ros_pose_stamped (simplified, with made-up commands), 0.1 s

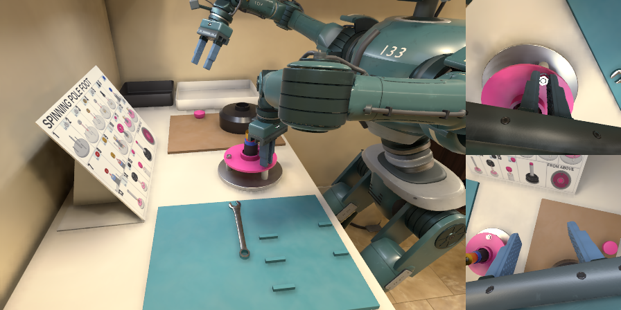R 474 -302 274, 46 21 -86, 43 -90 1, 66. L 327 -42 72, 0 0 -100, 77 64 0, 12. Base. Camera 517 580 477, -14 -85 -52, -99 16 0
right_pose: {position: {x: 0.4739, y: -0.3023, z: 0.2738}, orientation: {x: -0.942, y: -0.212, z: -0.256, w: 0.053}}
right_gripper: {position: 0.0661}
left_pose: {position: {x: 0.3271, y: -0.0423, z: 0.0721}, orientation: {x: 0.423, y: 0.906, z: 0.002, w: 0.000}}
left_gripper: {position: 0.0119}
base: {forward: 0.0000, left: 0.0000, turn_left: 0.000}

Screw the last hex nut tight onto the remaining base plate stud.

right_pose: {position: {x: 0.4740, y: -0.3026, z: 0.2730}, orientation: {x: -0.942, y: -0.212, z: -0.255, w: 0.053}}
left_pose: {position: {x: 0.3290, y: -0.0434, z: 0.0732}, orientation: {x: 0.633, y: 0.774, z: 0.002, w: 0.001}}
left_gripper: {position: 0.0000}
